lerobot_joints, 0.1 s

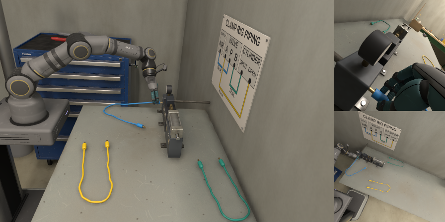R joints -12 50 17 58 -53 87 128, 597 65 57, 18 -7 -98, -3 -100 6, 9, tips 12 28 104, 20 50 105, 4 49 105. Torso joints 488. Base. Camera 514 -951 571, 12 87 -48, 99 -9 9
{"j1.pos": -11.5, "j2.pos": 50.2, "j3.pos": 16.6, "j4.pos": 58.5, "j5.pos": -53.3, "j6.pos": 87.0, "j7.pos": 128.4, "grip.pos": 11, "thumb_x.pos": 12.4, "thumb_y.pos": 28.2, "thumb_z.pos": 104.4, "index_x.pos": 20.1, "index_y.pos": 50.3, "index_z.pos": 105.2, "middle_x.pos": 4.4, "middle_y.pos": 48.9, "middle_z.pos": 105.4, "t1.pos": 488.0, "forward.pos": 0.0, "left.pos": 0.0, "turn_left.pos": 0.0}

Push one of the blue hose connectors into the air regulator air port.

{"j1.pos": -11.7, "j2.pos": 50.9, "j3.pos": 16.5, "j4.pos": 57.5, "j5.pos": -53.4, "j6.pos": 87.1, "j7.pos": 128.1, "grip.pos": 0, "thumb_x.pos": 17.4, "thumb_y.pos": 64.2, "thumb_z.pos": 84.4, "index_x.pos": 17.1, "index_y.pos": 31.3, "index_z.pos": 97.2, "middle_x.pos": 4.4, "middle_y.pos": 30.9, "middle_z.pos": 95.4, "t1.pos": 488.0, "forward.pos": 0.0, "left.pos": 0.0, "turn_left.pos": 0.0}
